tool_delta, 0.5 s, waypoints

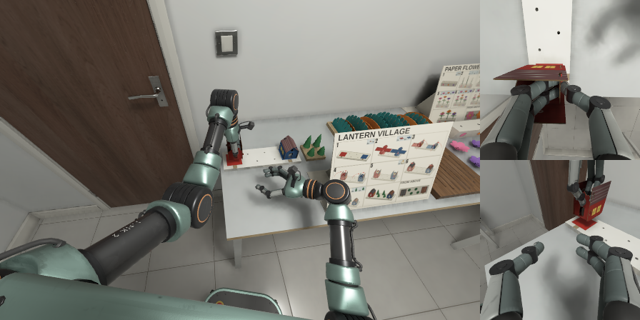R 86 554 369, -80 39 46, 50 0 87, 50, tips 0 -34 146, 12 33 146, -12 33 147. L -17 548 510, 12 99 6, 9 5 -99, 0, tips 0 7 144, 12 -6 146, -12 -6 146. Base. Camera 657, 0 77 64, 100 0 0

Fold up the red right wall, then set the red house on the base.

R500500500500500500499t500500500i500500500m500500500 L497500511500499499501t500487493i500511495m500508496 B500500500
